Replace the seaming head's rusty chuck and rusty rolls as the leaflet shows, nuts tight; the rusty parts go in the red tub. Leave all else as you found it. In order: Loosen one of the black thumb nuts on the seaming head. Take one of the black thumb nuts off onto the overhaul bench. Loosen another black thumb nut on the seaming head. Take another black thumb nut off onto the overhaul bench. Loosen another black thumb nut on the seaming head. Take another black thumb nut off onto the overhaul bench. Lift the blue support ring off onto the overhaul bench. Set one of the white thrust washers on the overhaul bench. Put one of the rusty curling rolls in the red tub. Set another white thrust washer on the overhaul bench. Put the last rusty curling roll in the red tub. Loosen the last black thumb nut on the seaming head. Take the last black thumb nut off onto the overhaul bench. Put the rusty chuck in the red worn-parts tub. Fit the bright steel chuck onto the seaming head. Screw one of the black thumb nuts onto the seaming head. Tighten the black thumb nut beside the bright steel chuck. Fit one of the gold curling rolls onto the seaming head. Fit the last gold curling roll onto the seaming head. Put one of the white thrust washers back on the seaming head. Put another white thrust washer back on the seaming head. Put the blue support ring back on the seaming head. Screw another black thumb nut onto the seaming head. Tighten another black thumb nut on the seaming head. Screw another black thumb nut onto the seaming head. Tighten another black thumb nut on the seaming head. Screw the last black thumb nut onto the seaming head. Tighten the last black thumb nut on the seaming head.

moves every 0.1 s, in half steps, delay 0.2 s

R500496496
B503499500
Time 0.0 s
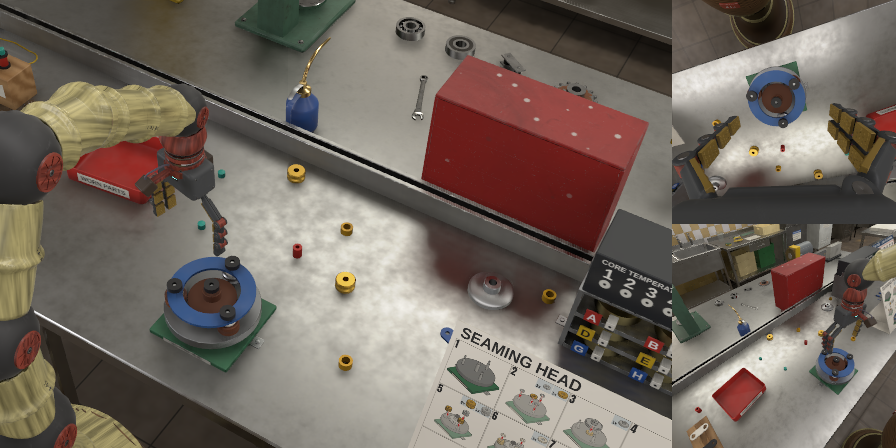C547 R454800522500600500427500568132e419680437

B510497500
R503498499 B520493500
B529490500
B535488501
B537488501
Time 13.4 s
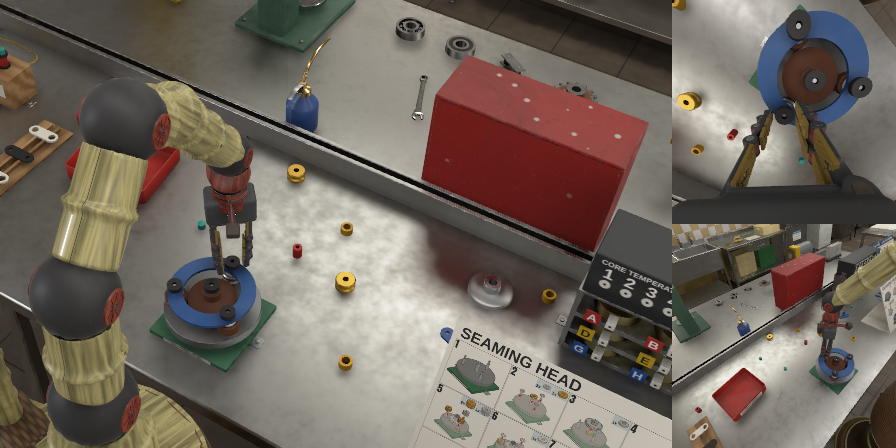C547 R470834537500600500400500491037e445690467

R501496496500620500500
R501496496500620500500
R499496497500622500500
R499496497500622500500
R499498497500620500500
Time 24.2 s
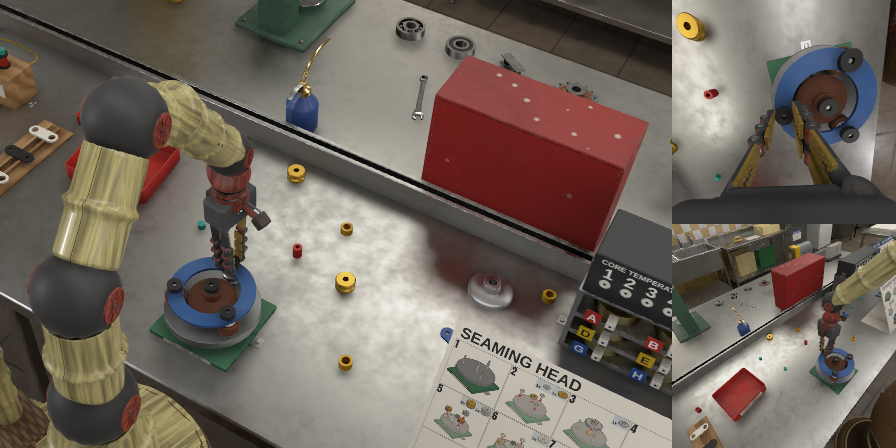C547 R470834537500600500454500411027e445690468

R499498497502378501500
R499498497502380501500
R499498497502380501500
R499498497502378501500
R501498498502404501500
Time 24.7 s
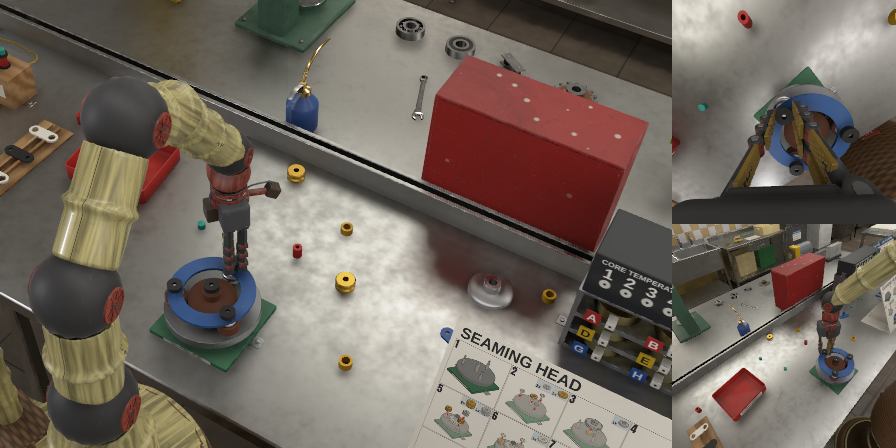C547 R470834537500600500554500416027e445690468

R501498498502448501500
hold
hold
hold
R501498498502502501510
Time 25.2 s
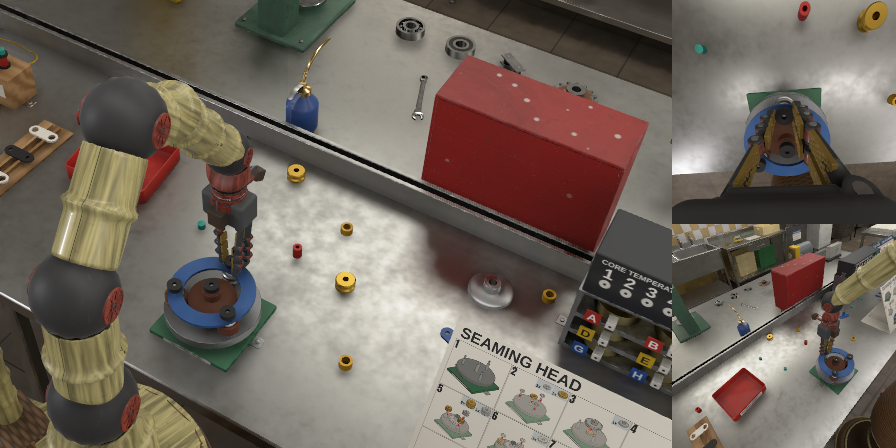C547 R469834537500600500585500448027e445690468

hold
hold
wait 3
R500496496500500500500
hold
R500496496500524500500
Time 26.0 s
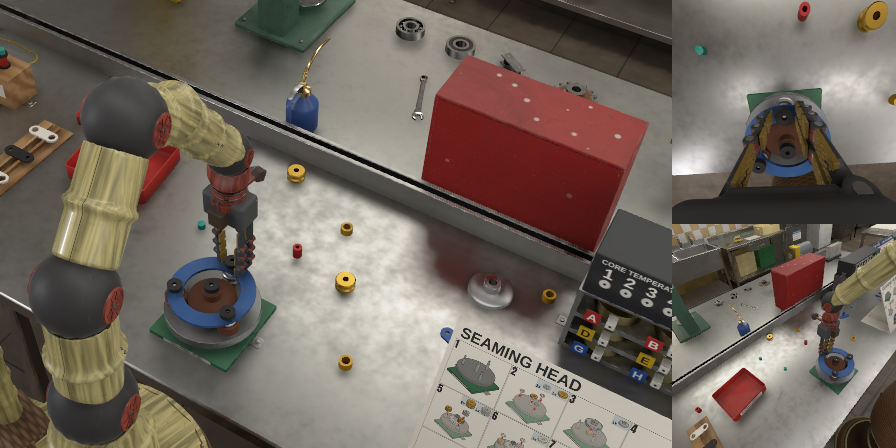C547 R470834537500600500585500447037e445690468

R501496498500570500500
R501498498500606500500
R501498498500620500500
R499498497500622500500
R499496497500622500500
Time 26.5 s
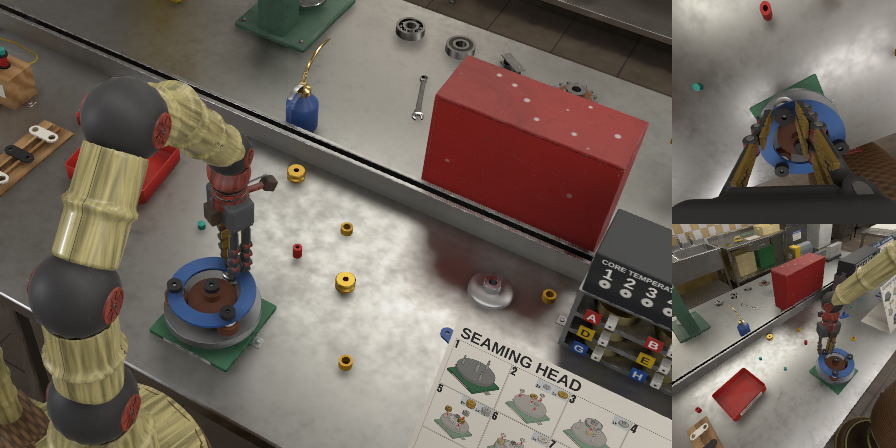C547 R470834537500600500539500408037e445690468

R500496496500620500500
R501496496500620500500
R501496496500620500500
R501496498500622500500
R499496497500622500500
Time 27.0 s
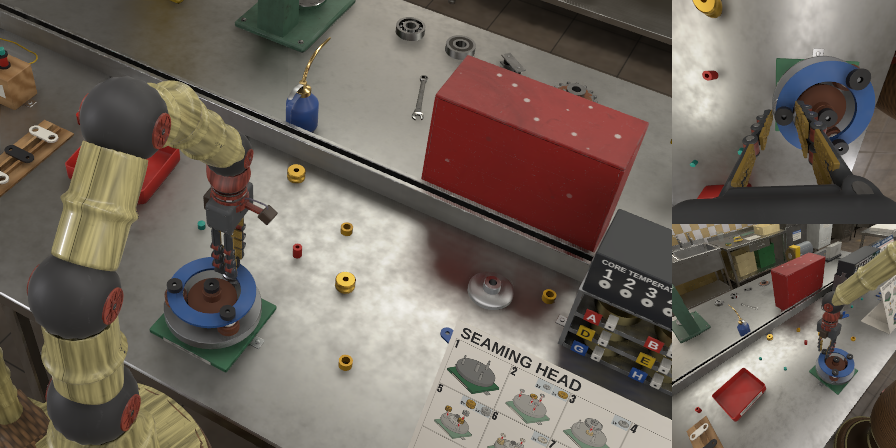C547 R470834537500600500449500414037e445690467

R499496497500620500500
R499496497499620502500
R501498496499622502500
R501498496500622500500
R501498498500620500500
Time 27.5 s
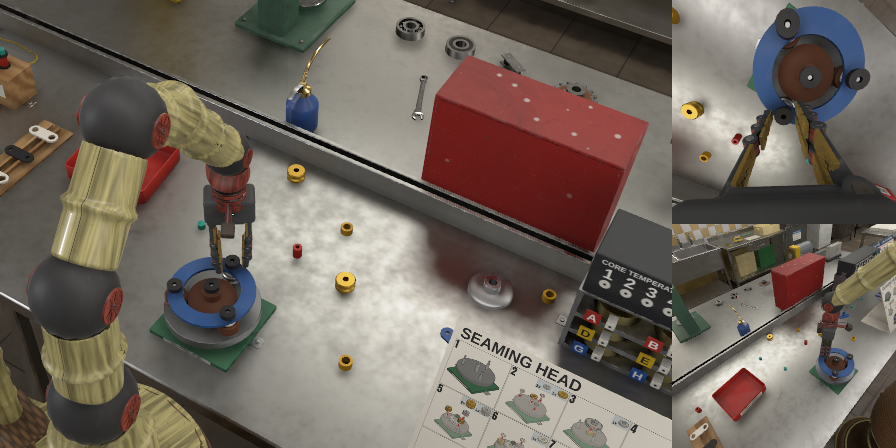C547 R470834537500600500401500512037e445690468

R499496497500620500500
R499496497500622500500
R500496496500622500500
R499496497500620500500
R500496496500620500500
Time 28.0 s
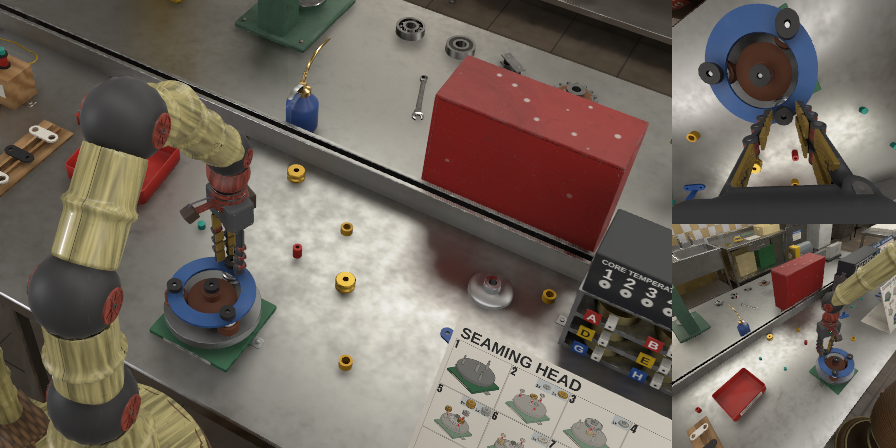C547 R470834537500600500461500592037e445690468

R501496498500620500500
R501496498500596500500
R501498498502552501500
hold
hold
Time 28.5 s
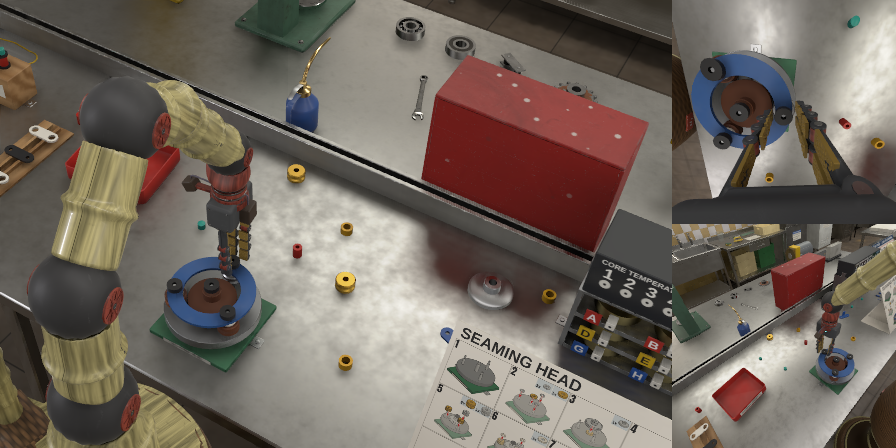C547 R470834537500600500543500590037e445690468

hold
R499496497500500500482
hold
hold
hold
hold
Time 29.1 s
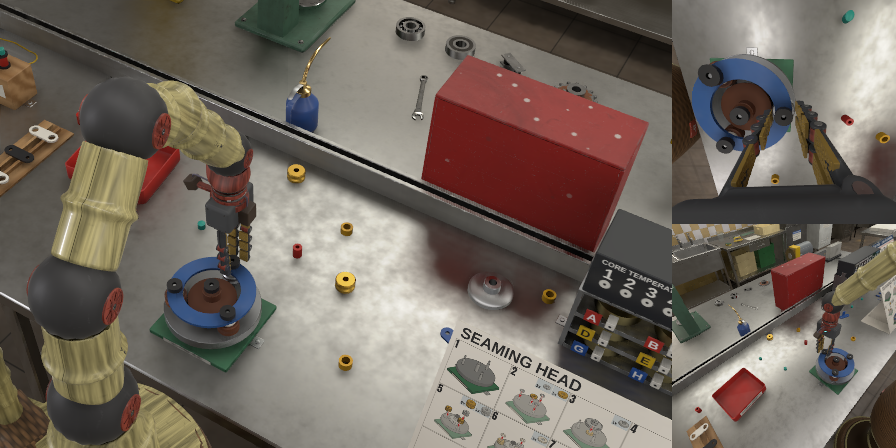C547 R469834537500600500544500590037e445690467

hold
hold
hold
R501496498500492500500
R501496498500454500500
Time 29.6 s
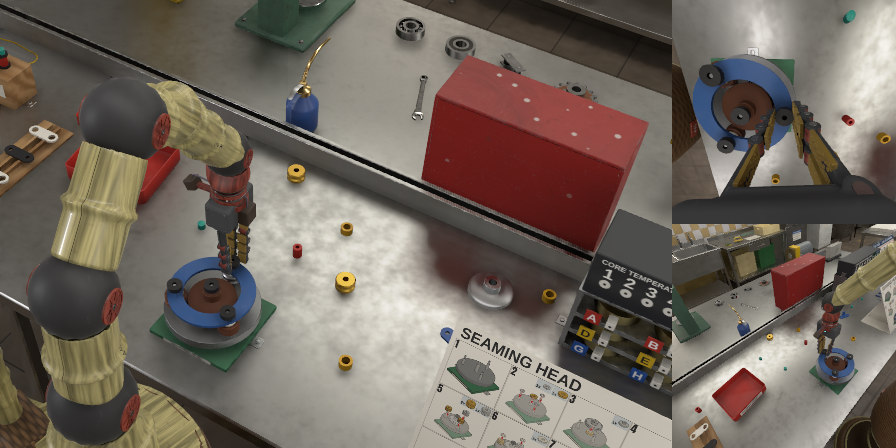C547 R469834537500600500544500590027e445691468

R501496498500410500500
R501494498502384501500
R501494498502378501500
R501494498502378501500
R500494500503378499500
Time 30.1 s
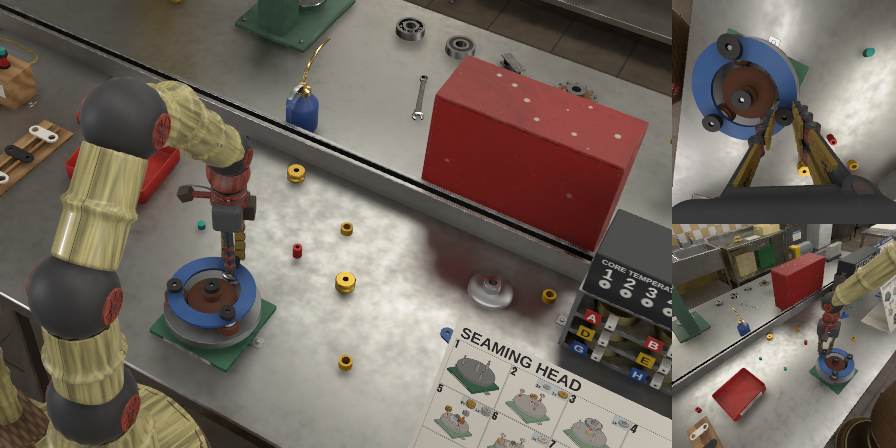C547 R469834537500600500485500599027e445691468

R500494500503378499500
R500494500502378501500
R500492500502380501500
R500492500502380501500
R498492499502380501500
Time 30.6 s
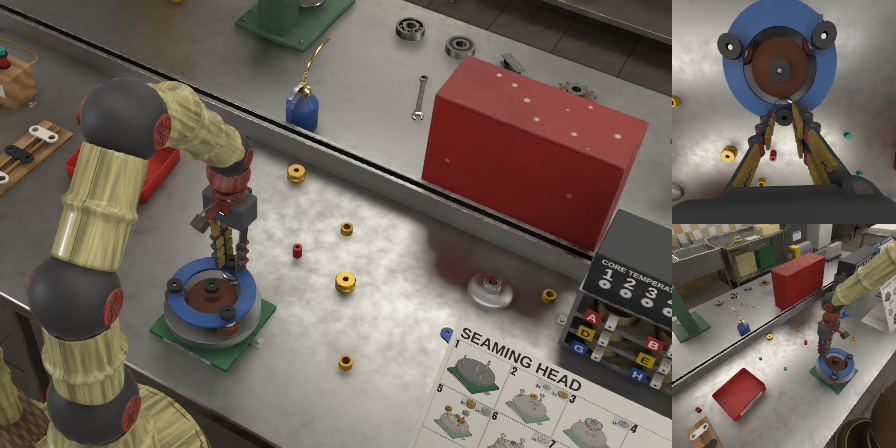C547 R470834536500600500406500535027e445691468

R498492499502378501500
R498492499502378501500
R498492499502378501500
R498490499502380501500
R499490497502380501500
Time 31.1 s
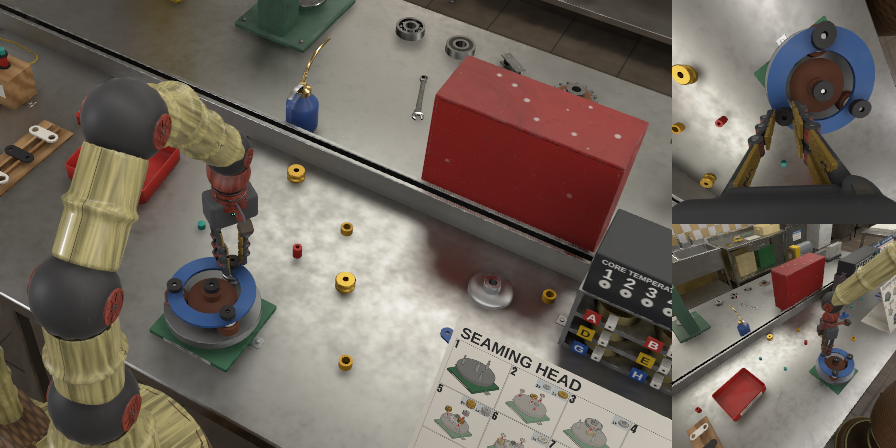C547 R470834537501600500423500437027e445691467

R499490497502380501500
R499490497501378503500
R499490497499378502500
R499490497500378500500
R498492495502380501500
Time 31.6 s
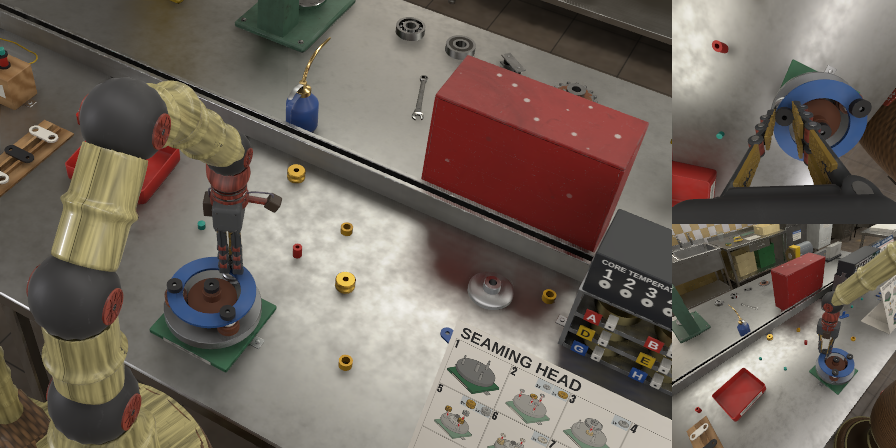C547 R470834537500600500505500400027e445691467

R500496496502388501500
R501498496500426500500
R501498498500468500500
hold
R500496496
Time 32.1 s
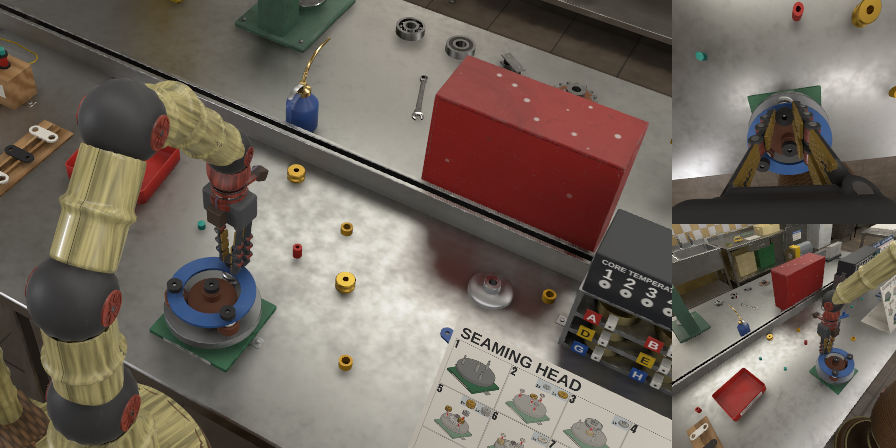C547 R470833537500600500583500445027e444690467

hold
hold
R501478498500510500500
R502460501500524500500
R506450513500552500500
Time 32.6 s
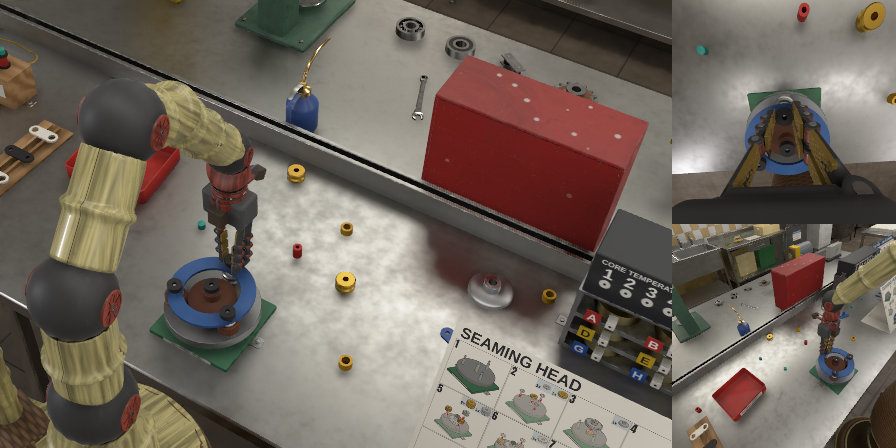C547 R470833537500600500585500447027e444690466

R511460526500580500500
R520476547498598499500
R527490562499604502500
R530498570500604500500
R529500567500604500500
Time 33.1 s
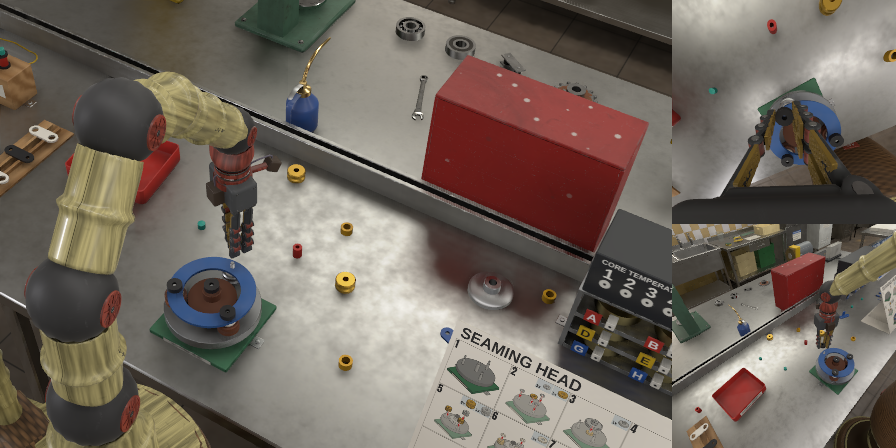C547 R472825542500600500548500413027e444689466

R525504557501604498500
R520514549503604499500
R514534531503604499500
R509552516500604500500
R503566503500604500500
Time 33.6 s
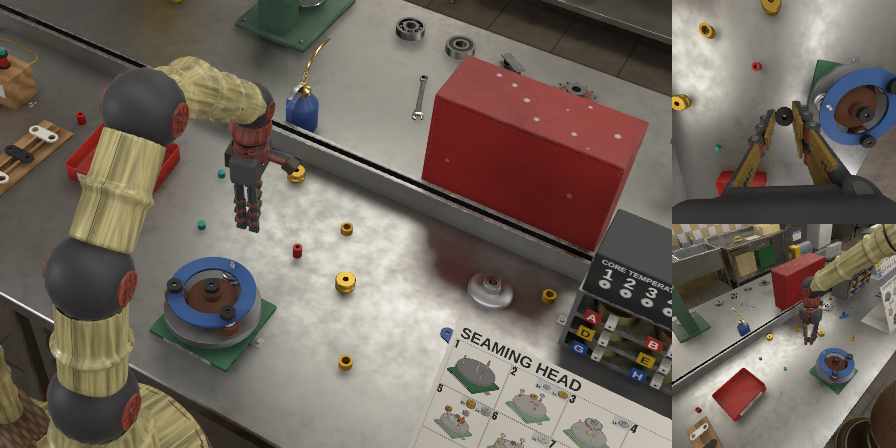C547 R478827560500600500453500412027e450697481

R501570498501604498500
R500572496501606498500
R500572496502604501500
R500568496502598501500
R501560496500586500500
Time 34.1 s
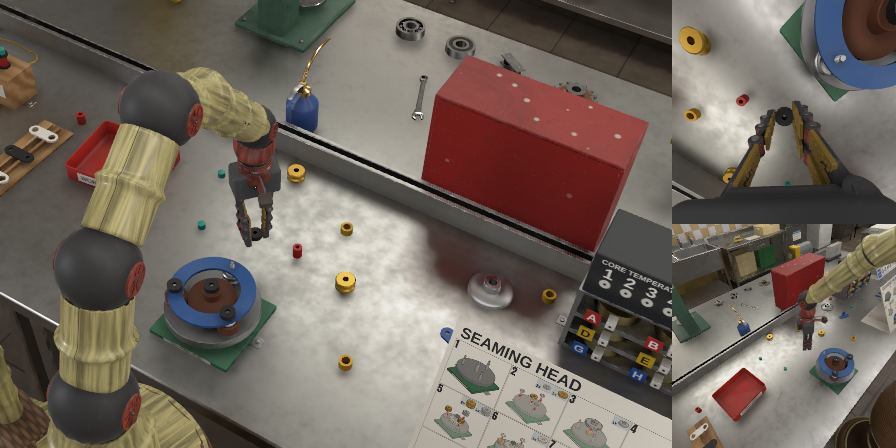C547 R479843561500600499404500474027e452703488

R500544496500562500500
R499530497501538498500
R499520497501518498500
R500516496
R501508498
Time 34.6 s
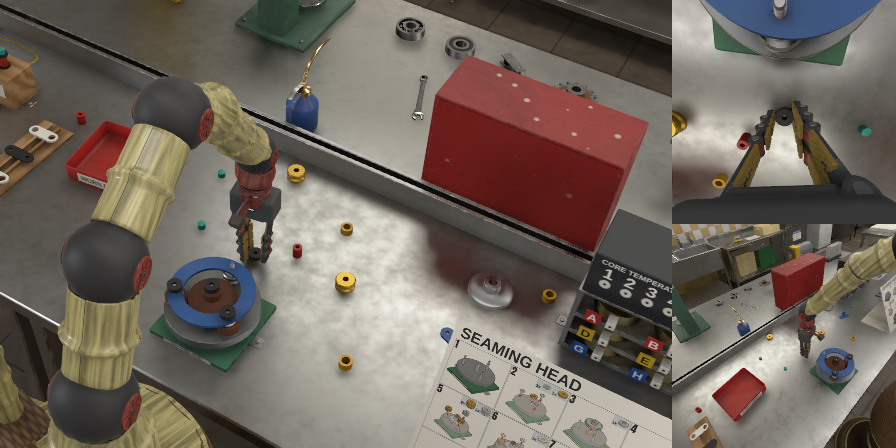C547 R479858561500600500408500538027e455711495

hold
hold
R499504497500500500519
hold
hold
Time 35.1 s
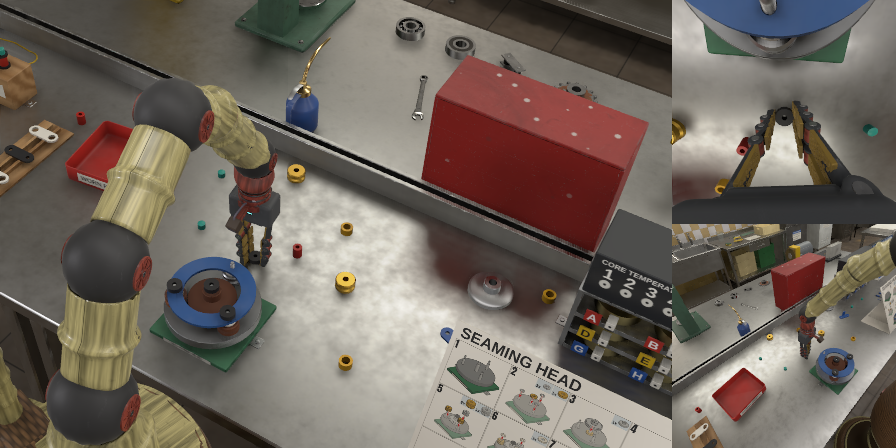C547 R479859561500600500408500539027e455712495

hold
hold
hold
hold
R500500496
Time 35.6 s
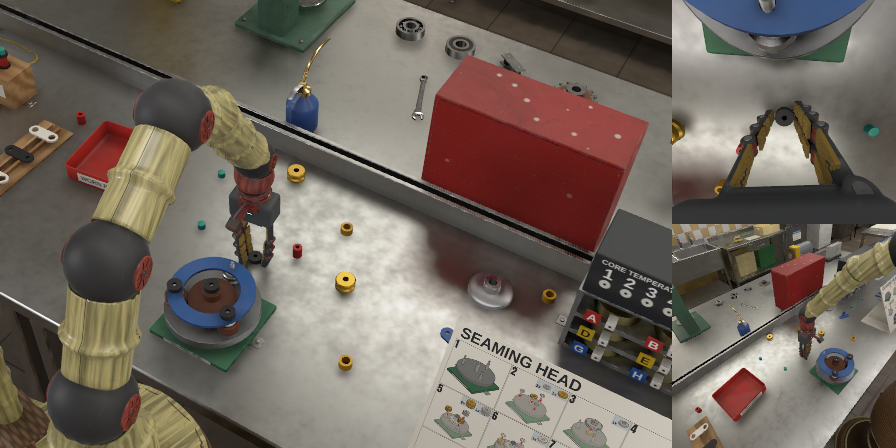C547 R479859561500600500408500539045e455712496

R500490496
R500470496
R501444498502516501500
R501422498502546501500
R500410496500574500500
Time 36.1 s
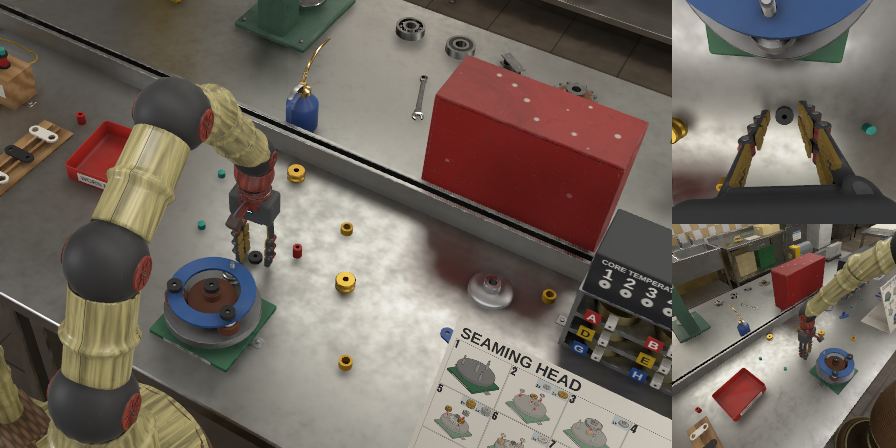C547 R479855561500600500409500542046e454709493

R499402497497588501500
R500402496497594501500
R500406489499598502500
R497422471500598500500
R491446447500598500500
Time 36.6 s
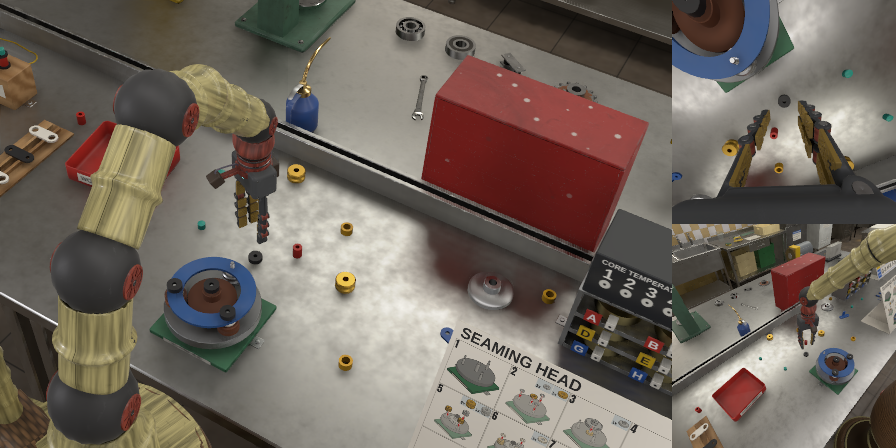C547 R479832560500600500461500592046e450698482

R485470423497596501500
R482486409499596502500
R482494403499598502500
R482498398497598501500
R482496398497596501500
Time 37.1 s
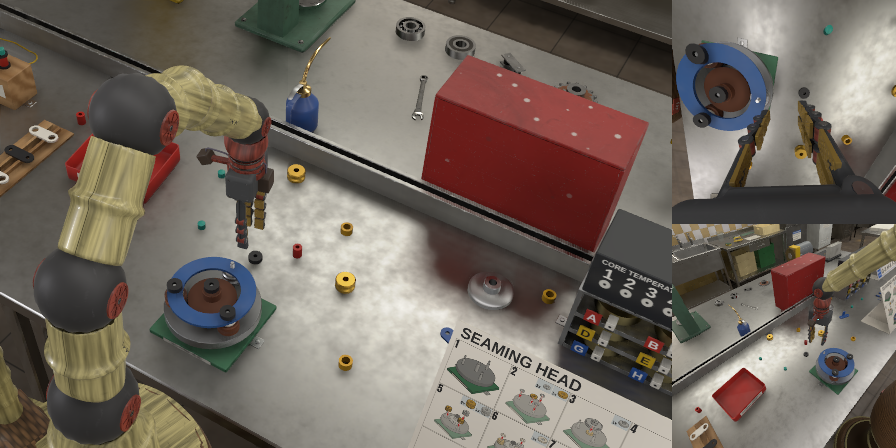C547 R476825542500600501543499590046e446689466

R482496398498596499500
R482498398498598499500
R481498400497598501500
R482502409499594502500
R487512424499586502500
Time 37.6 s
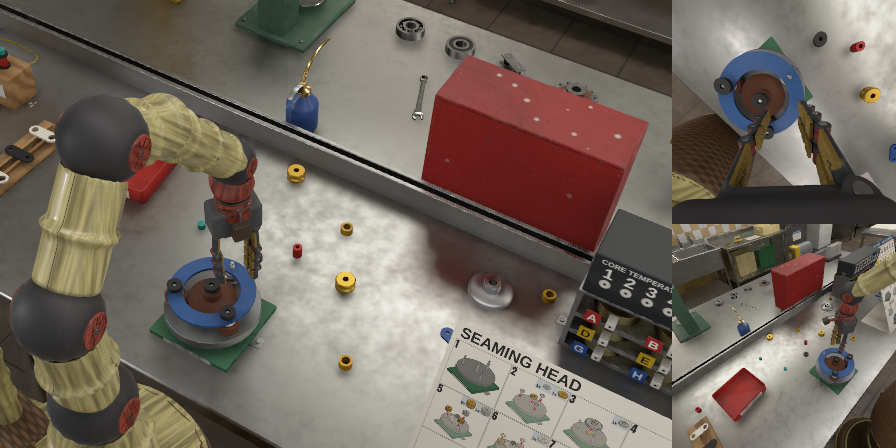C547 R472825518500600501596500527046e440684448

R491522447497568501500
R495530474498546499500
R499532491498524499500
R499530497
R501518496
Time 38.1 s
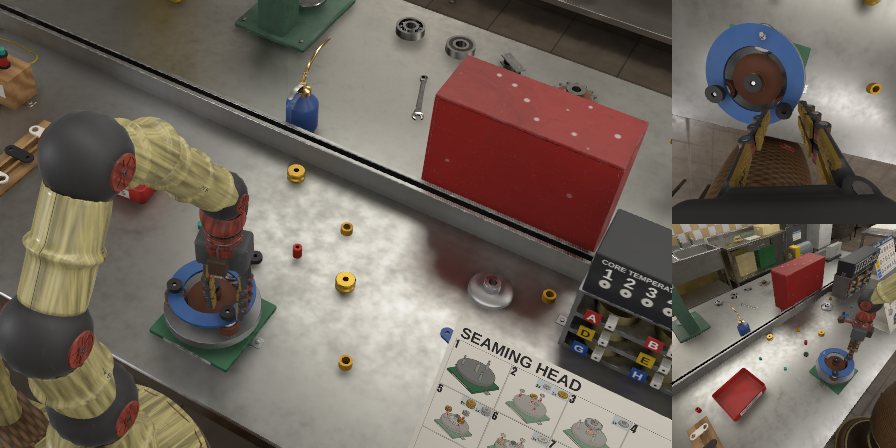C547 R470831507500600500597500476046e439684445

R500506496
hold
hold
R501498498
hold
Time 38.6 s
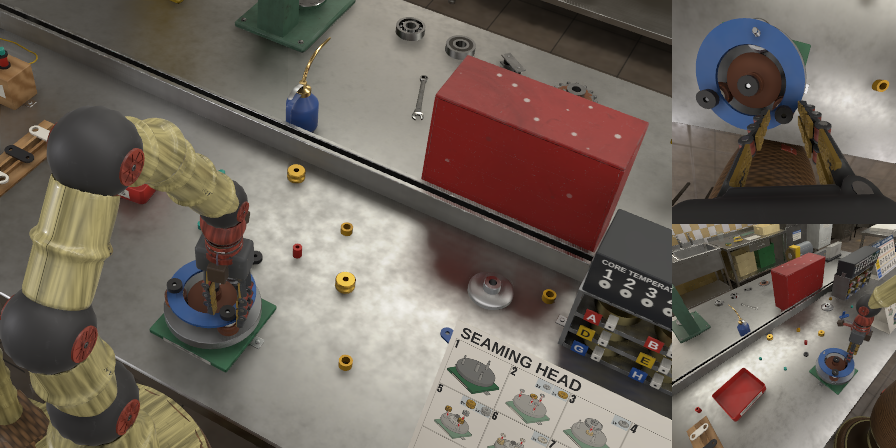C547 R470834506500600500597500475046e440685447

hold
hold
R501498498
hold
hold
hold
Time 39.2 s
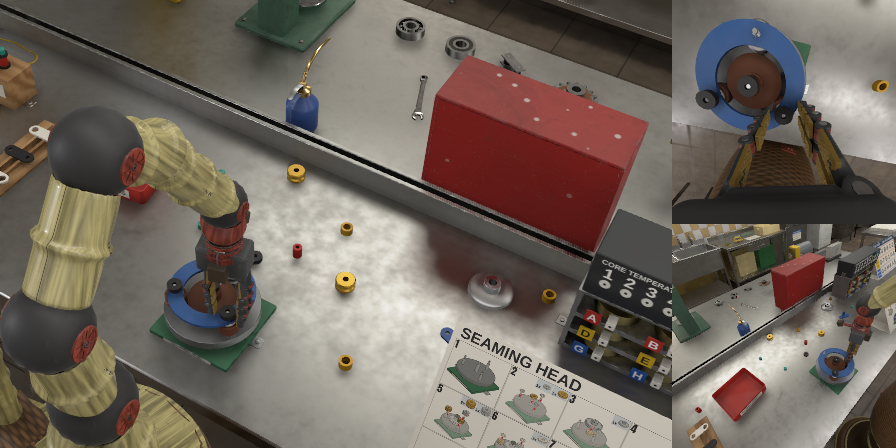C547 R470834507500600500597500475046e441685447

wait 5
R500496496
hold
hold
hold
R499496497500500500474
hold
hold
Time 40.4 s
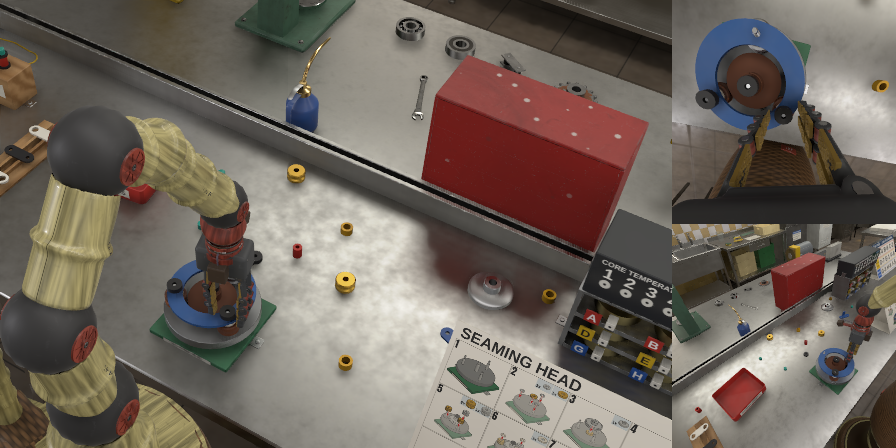C547 R470834507500600500597500475046e440685447

hold
hold
hold
hold
hold
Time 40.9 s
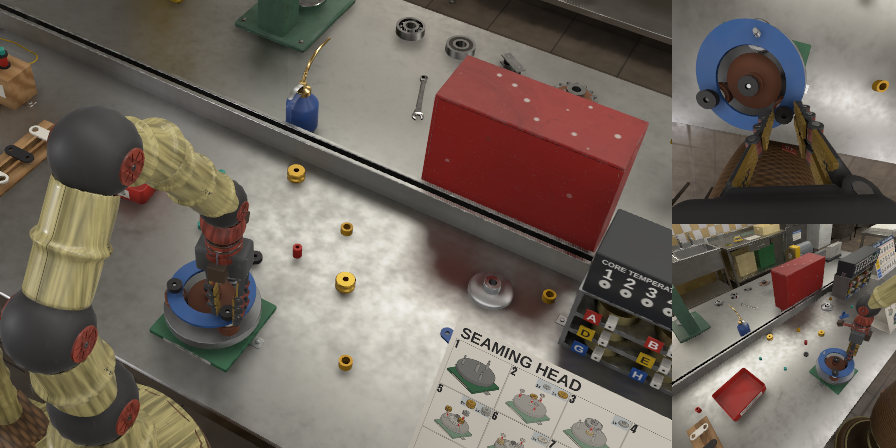C547 R470834507500600500597500475028e440685447

hold
R501498498500500500492
hold
R500498496
R500496496500476500500
R500496496500432500500
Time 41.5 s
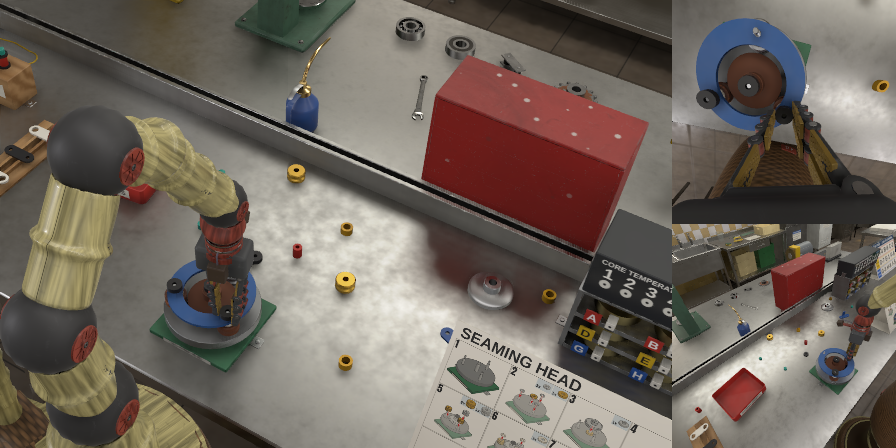C547 R470834507500600500597500475027e440685447

R500496496500394500500
R500496496502380501500
R499496497502380501500
R499496497500380500500
R499496497500378500500
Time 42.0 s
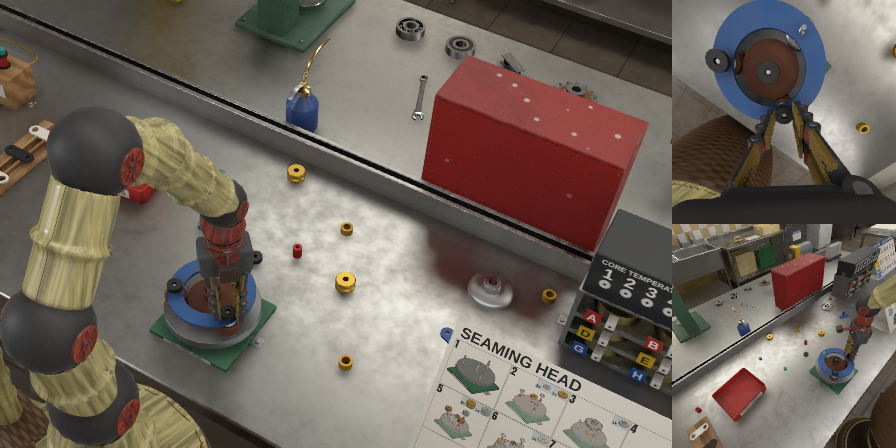C547 R470834506500600500589500545027e440685446

R499498497500378500500
R499498497502380501500
R499498497502380501500
R497498497502378501500
R497498497502378501500
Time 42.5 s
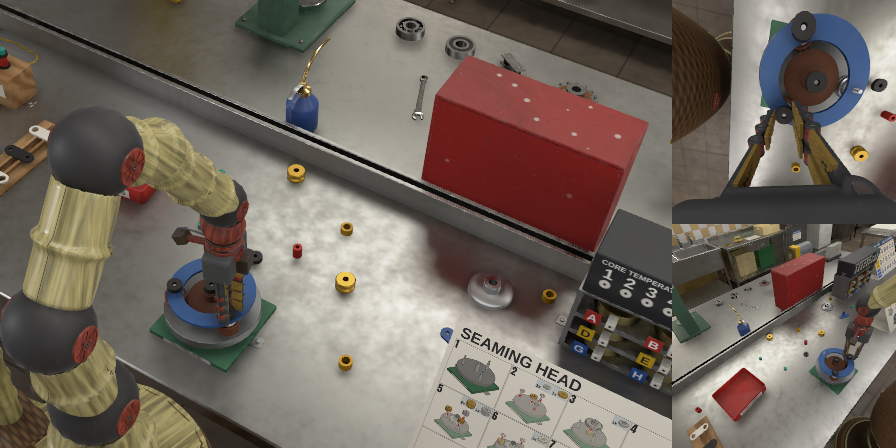C547 R470834507500600500506500600027e440685447

R497498497502378501500
R498498495502380501500
R498498495502380501500
R498498495502380501500
R498498495500378500500
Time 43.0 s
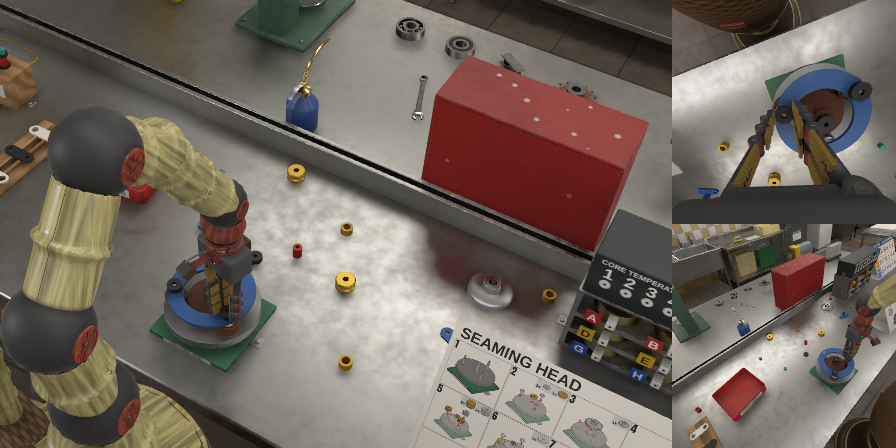C547 R470834507500600500417500555027e440685446

R498498495500378500500
R498498495500378500500
R498498495500380500500
R498498495500380500500
R498498495500380500500
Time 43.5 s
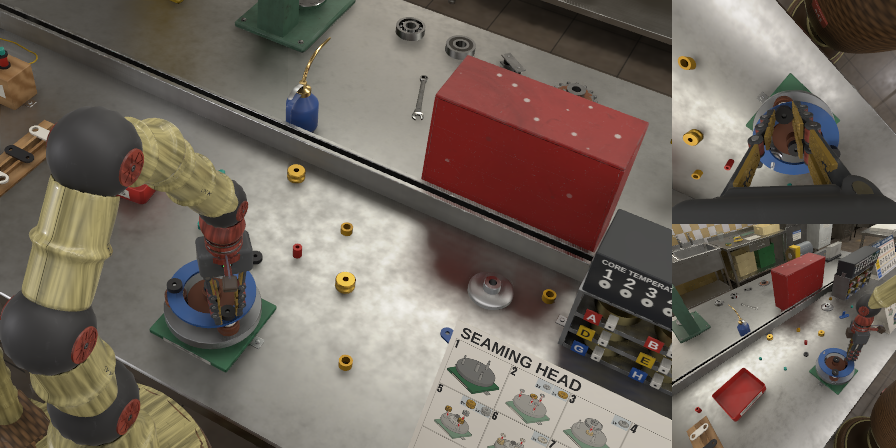C547 R470834507500600500411500455027e440685446

R500498496500378500500
R500498496500378500500
R500498496500378500500
R500498496500380500500
R500498496500380500500
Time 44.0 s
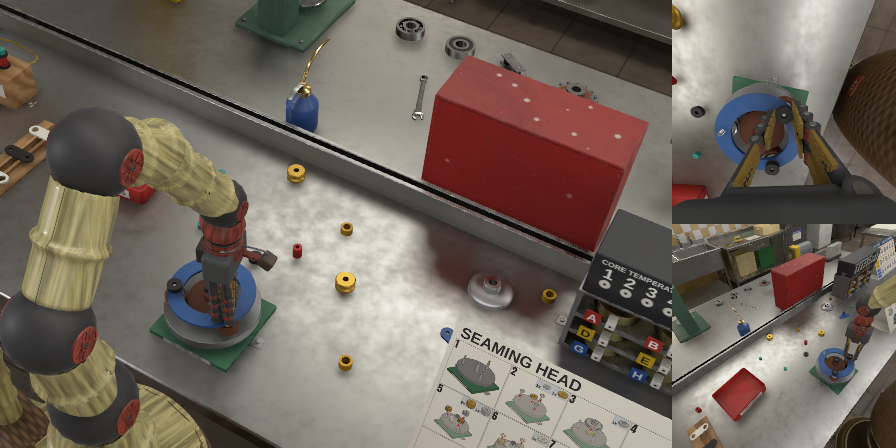C547 R470834507500600500484500401027e440685446

R500498496500378500500
R500498496500404500500
R500498496500448500500
hold
hold
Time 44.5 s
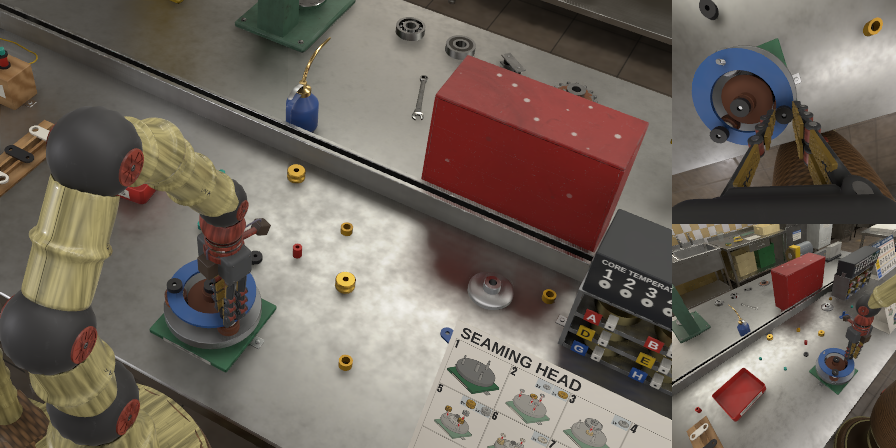C547 R470834507500600500577500436027e440685446

hold
R500498496500500500510
hold
hold
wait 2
R501498498
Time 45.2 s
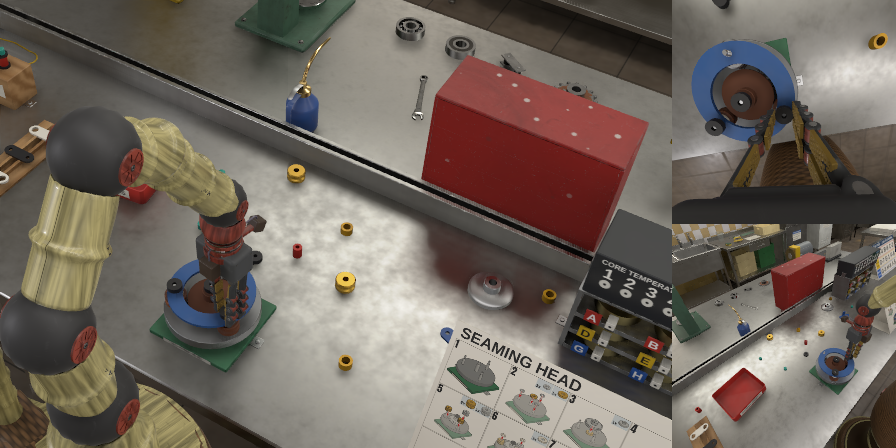C547 R469834506500600500579500438031e440685446

hold
hold
R501496498502526501500
R501496498500570500500
R501496498500606500500
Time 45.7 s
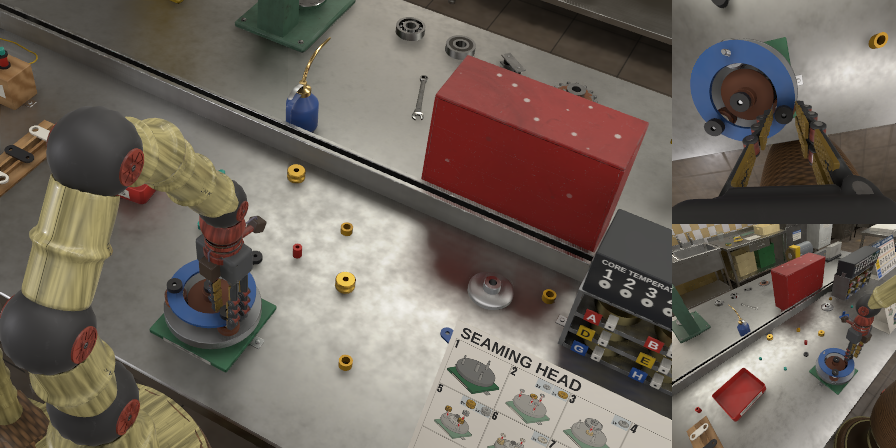C547 R469834506500600500578500437037e440685447

R499498497500618500500
R499498497500620500500
R500498496500622500500
R501496498500622500500
R501496496500622500500
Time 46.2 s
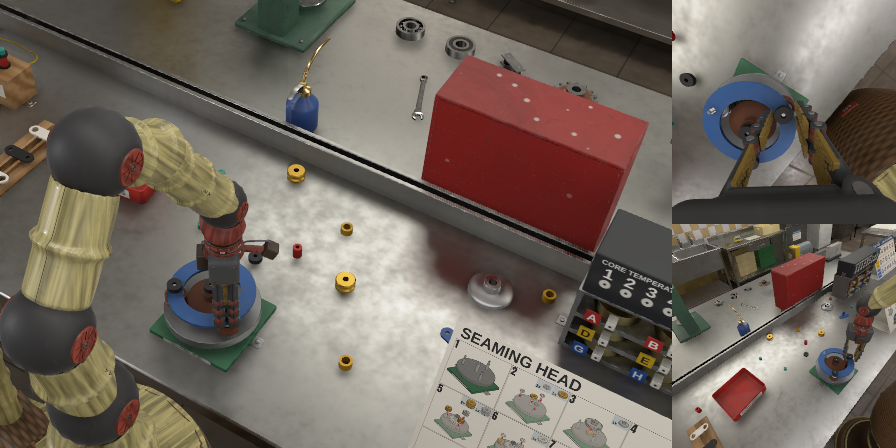C547 R469834506500600500498500400037e440685446

R501496498500620500500
R500498496500620500500
R499498497500620500500
R499498497499622502500
R501496498499622502500
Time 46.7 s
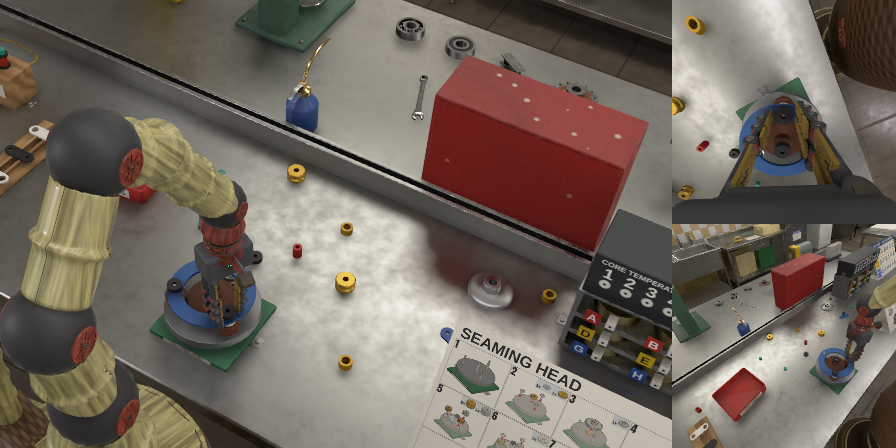C547 R469834506500600500408500461037e440685446

R501496496500622500500
R501496496500620500500
R499498497500620500500
R499498497500620500500
R499498497500622500500
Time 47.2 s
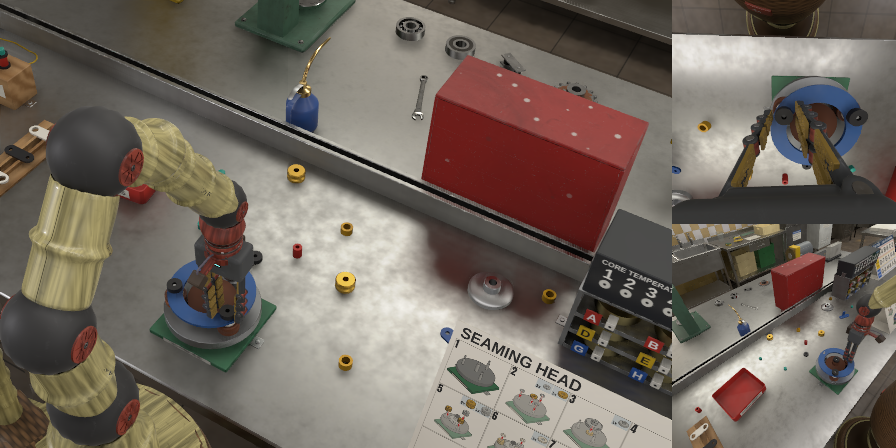C547 R470834506500600500415500552037e440685446

R501496496499622502500
R501496496499622502500
R501496498500620500500
R499498497500620500500
R499498497500596500500
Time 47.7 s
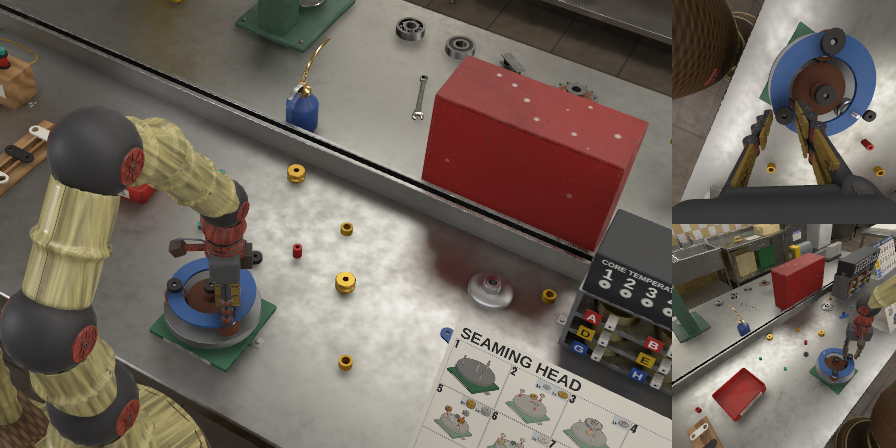C547 R470834506500600500513500599037e440685447

R500498496500552500500
hold
hold
hold
R499496497500500500482
hold
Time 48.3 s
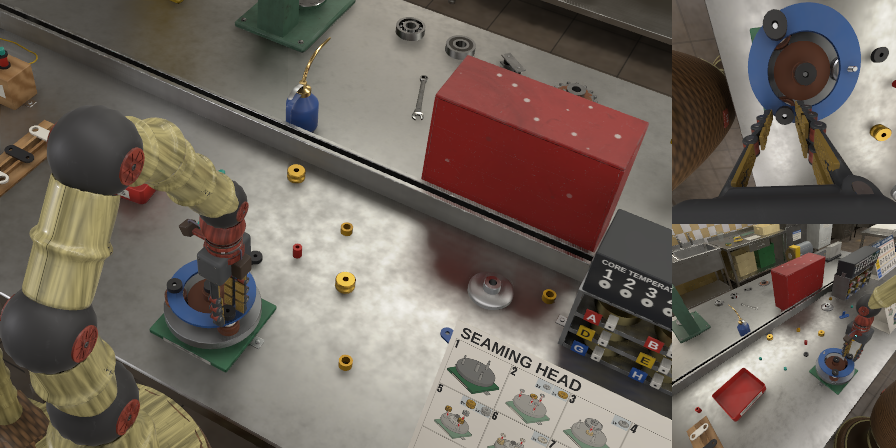C547 R469834506500600500554500584037e440685447

hold
hold
hold
hold
hold
hold
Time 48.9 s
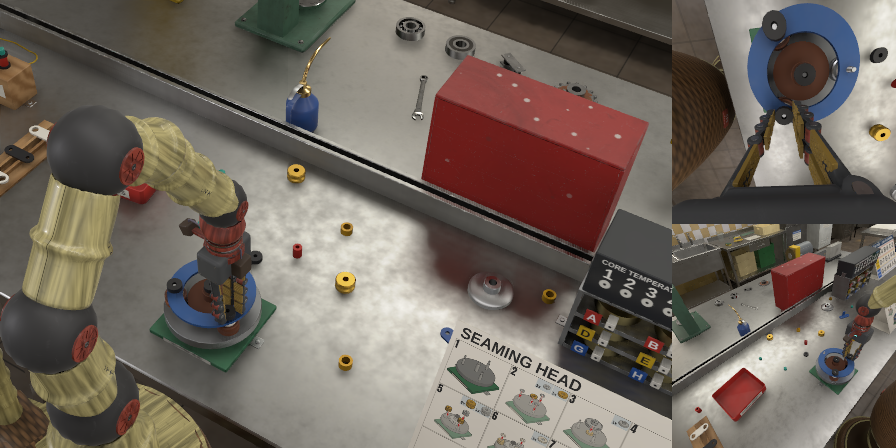C547 R470834507500600500554500584028e440685447

hold
hold
R500498496500474500500
R500498496500430500500
R500498496500394500500
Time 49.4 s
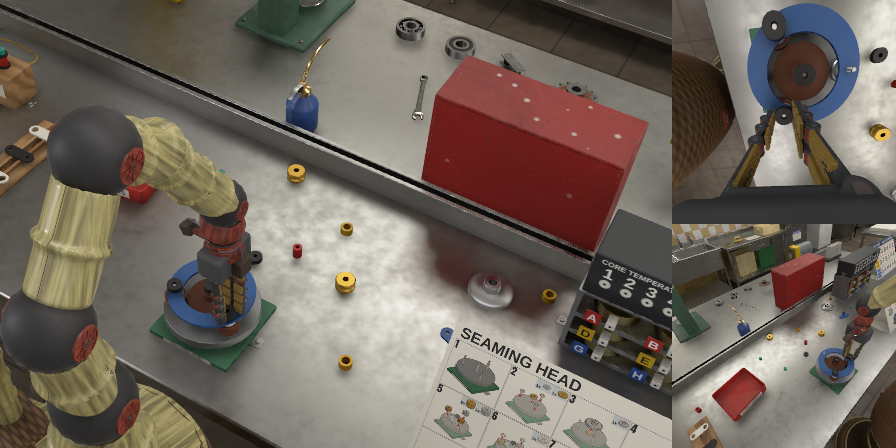C547 R470834507500600500550500587027e440685447

R500498496500380500500
R500498496500378500500
R500498496502380501500
R500498496502380501500
R500498496502378501500
